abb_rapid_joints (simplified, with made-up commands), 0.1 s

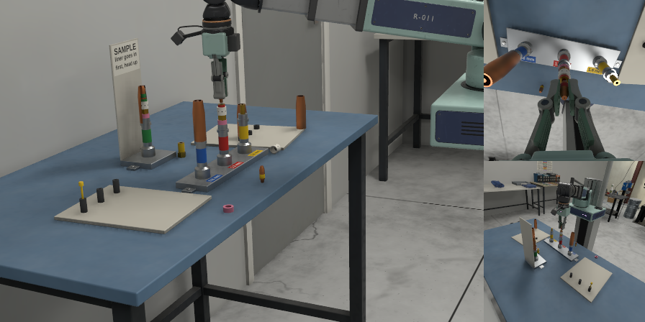R joints -26 100 83 83 0 -100 -166, 607 266 1026, 0 -1 -100, 21 -98 1, 10. Torso joints 651. Camera -205 1782 1388, 43 -85 -29, -90 -44 -5
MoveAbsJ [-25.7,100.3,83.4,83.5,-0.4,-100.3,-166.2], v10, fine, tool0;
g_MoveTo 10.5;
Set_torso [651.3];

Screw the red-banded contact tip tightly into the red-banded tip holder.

MoveAbsJ [-25.7,99.8,83.0,83.0,-0.4,-99.8,-166.2], v30, fine, tool0;
g_MoveTo 0.0;
